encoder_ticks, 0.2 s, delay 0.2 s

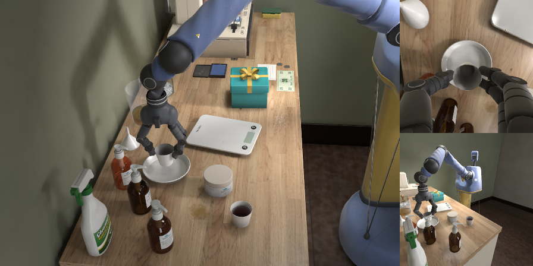R joints -18 122 -27 67 -55 46 -11, 487 -1053 88, 0 1 -100, 0 100 1, 50, tips 0 -37 177, 15 36 178, -15 35 178. Torso joints 664. Camera 1553 -844 973, -79 -7 -61, -5 100 -5
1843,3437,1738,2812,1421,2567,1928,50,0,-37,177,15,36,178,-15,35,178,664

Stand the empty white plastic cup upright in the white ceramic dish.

1843,3436,1738,2815,1421,2562,1929,35,0,-34,177,15,33,178,-15,33,178,664
